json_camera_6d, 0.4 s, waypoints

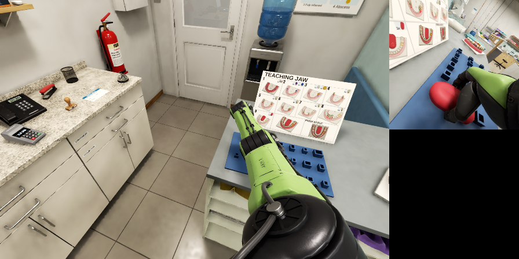R 297 78 871, 1 73 68, 94 23 -26, 52, tips 15 12 124, 24 79 125, 7 79 125, -10 40 63. Base. Head -42 42. Camera 663, 0 -74 -67
{"arm": {"position": [0.297, 0.078, 0.871], "rotation": [0.344, -0.639, 0.688, 0.939, 0.229, -0.256], "gripper": 0.052, "thumb": [0.015, 0.012, 0.124], "index": [0.024, 0.079, 0.125], "middle": [0.007, 0.079, 0.125], "ring": [-0.010, 0.040, 0.063]}, "base": [0.000, 0.000, 0.000], "head": [-0.732, 0.732]}

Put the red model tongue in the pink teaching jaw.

{"arm": {"position": [0.298, 0.053, 0.849], "rotation": [0.343, -0.600, 0.722, 0.939, 0.227, -0.258], "gripper": 0.038, "thumb": [0.017, 0.039, 0.119], "index": [0.023, 0.064, 0.123], "middle": [0.005, 0.064, 0.121], "ring": [-0.010, 0.040, 0.059]}, "base": [0.000, 0.000, 0.000], "head": [-0.732, 0.732]}
